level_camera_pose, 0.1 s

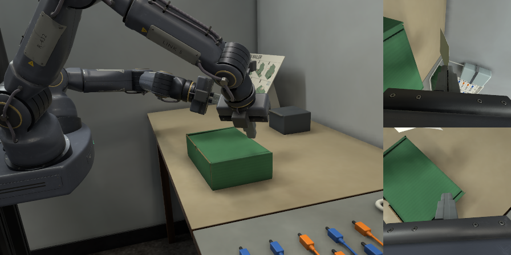R 131 241 710, 27 81 52, 90 -2 -43, 0. L 109 203 889, 93 30 -20, 32 -94 8, 0. Base. Camera 1173, -2 29 96, 100 8 0
R533560427527581552590498457000 L527551472593530480532406508000 B500500500

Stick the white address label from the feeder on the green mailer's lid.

R532560430 L520551462593530480532406508000
